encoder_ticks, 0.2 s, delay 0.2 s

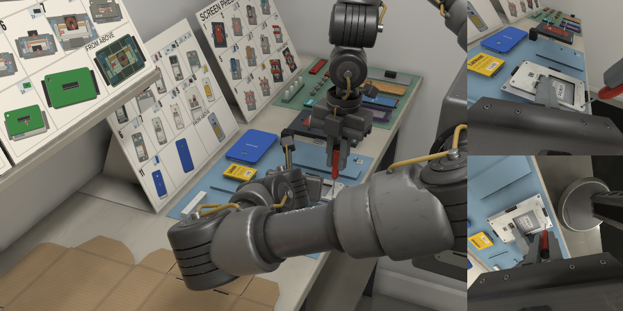R joints 116 27 -121 141 -61 1 116, 362 -202 106, 0 0 -100, -99 14 0, 14. L joints 63 7 -99 98 -9 -23 -112, 440 -209 34, 19 -88 -42, -98 -21 0, 0. Torso joints 703. Base. Camera 17 1048 823, 36 -79 -49, -90 -43 4
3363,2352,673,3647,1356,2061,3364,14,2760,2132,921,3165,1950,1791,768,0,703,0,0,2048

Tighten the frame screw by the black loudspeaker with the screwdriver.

3352,2365,695,3649,1337,2062,2790,0,2760,2130,918,3159,1942,1790,772,0,703,0,0,2048
